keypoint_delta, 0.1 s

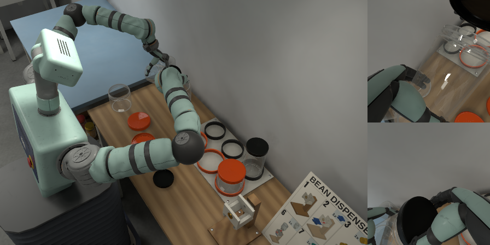R -46 856 1015, -47 51 72, 87 41 28, 78, tips 13 -7 104, 17 84 105, 4 83 106. L -113 934 1119, -27 89 -37, -87 -39 -30, 73, tips 12 5 104, 17 -83 106, 3 -79 106. Base. Camera 1173, 0 74 67, 100 0 0

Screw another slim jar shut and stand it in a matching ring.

R500500499513505505487493497t503546498i499463498m501488500 L500500500512505504486494495t503452495i499525502m501520497 B500500500
